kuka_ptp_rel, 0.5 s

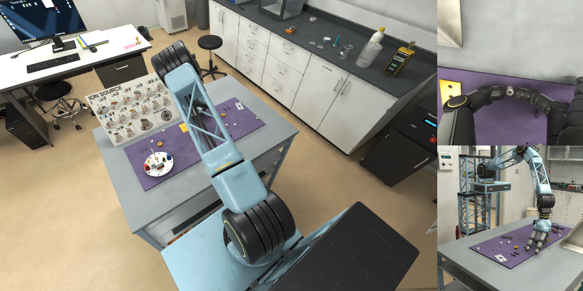R joints 6 66 -24 74 30 47 48, 824 -272 12, 0 0 -100, 7 -100 0, 13, tips 0 -20 158, 30 125 157, 0 17 160, -30 121 160. Torso joints 630. Base. Camera 0 159 914, 49 -36 -80, -59 -81 0

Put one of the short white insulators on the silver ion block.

GRIP(0.0)
SET_thumb({thumb_x 0.0, thumb_y 2.0, thumb_z -1.8})
SET_index({index_x 0.0, index_y -6.9, index_z 5.0})
SET_middle({middle_x 0.0, middle_y -5.5, middle_z -2.7})
SET_ring({ring_x 0.0, ring_y -5.0, ring_z 4.9})
